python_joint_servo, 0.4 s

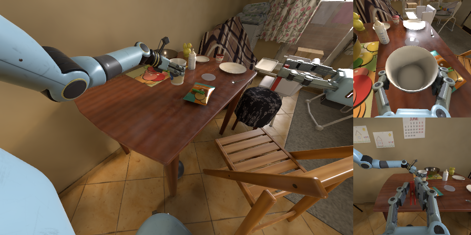R joints 33 -6 65 85 -87 97, 551 45 282, 0 100 1, 100 0 -1, 14. L joints 24 33 59 75 -39 126, 655 480 129, 84 -22 -50, -25 -97 0, 87. Torso joints 494. Camera 135 53 424, 54 46 -71, 65 -76 0
right.servo_j([0.583, -0.111, 1.126, 1.479, -1.520, 1.696])
right.gripper.move(0.014)
left.servo_j([0.416, 0.573, 1.034, 1.305, -0.680, 2.200])
left.gripper.move(0.087)
torso.move(0.494)

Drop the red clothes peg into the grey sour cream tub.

right.servo_j([0.582, -0.111, 1.128, 1.479, -1.520, 1.697])
right.gripper.move(0.000)
left.servo_j([0.350, 0.543, 1.278, 1.300, -0.875, 2.193])
left.gripper.move(0.077)
